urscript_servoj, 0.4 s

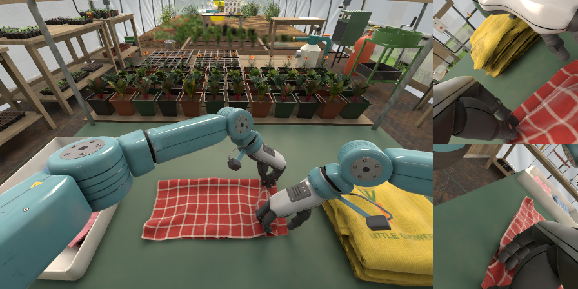R joints 99 59 -98 122 102 -50 -35, 415 -148 27, 0 -1 -100, 0 100 -1, 38, tips 15 21 124, 21 73 125, 4 74 125. L joints 93 -4 -85 57 98 -57 -36, 544 -142 24, 0 0 -100, 0 100 0, 0, tips 13 -45 125, 22 -56 127, 3 -45 124. Torso joints 190. Base. Head 0 40. Camera 205 0 451, 77 0 -64, 0 -100 0
servoj([1.7307, 1.0335, -1.7048, 2.1307, 1.7866, -0.8674, -0.6174]) # right
rq_move(155) # right
set_thumb([0.015, 0.021, 0.124]) # right
set_index([0.021, 0.073, 0.125]) # right
set_middle([0.004, 0.074, 0.125]) # right
servoj([1.6199, -0.0698, -1.4858, 0.9958, 1.7164, -1.0015, -0.6200]) # left
rq_move(255) # left
set_thumb([0.013, -0.045, 0.125]) # left
set_index([0.022, -0.056, 0.127]) # left
set_middle([0.003, -0.045, 0.124]) # left
set_torso([0.190])
set_base([0.000, 0.000, 0.0000])
set_head([-0.0003, 0.6989])

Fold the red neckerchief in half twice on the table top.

servoj([1.7268, 1.0516, -1.7003, 2.1283, 1.8003, -0.8763, -0.6421]) # right
rq_move(149) # right
set_thumb([0.015, 0.019, 0.124]) # right
set_index([0.021, 0.074, 0.125]) # right
set_middle([0.004, 0.075, 0.125]) # right
set_thumb([0.019, -0.080, 0.107]) # left
set_index([0.018, -0.026, 0.113]) # left
set_middle([0.005, -0.038, 0.119]) # left
